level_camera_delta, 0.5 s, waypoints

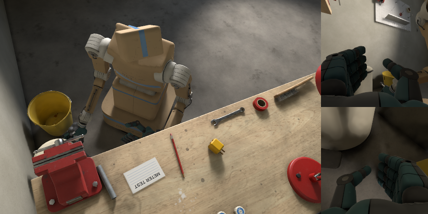R -452 1663 620, -45 79 -42, -84 -21 51, 20, tips 0 -24 180, 43 22 184, 14 22 184, -14 22 184, -43 22 184. L -30 1250 542, -90 -45 0, 0 0 100, 50, tips 0 39 180, 43 -36 184, 14 -36 184, -14 -36 184, -43 -36 184. Camera 1707, 11 86 50, 99 -13 0

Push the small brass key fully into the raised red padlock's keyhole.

R546503511501460498499t500499500i500499500m500499500r500499500l500499500 L500500500500500500499t500500500i500500500m500500500r500500500l500500500
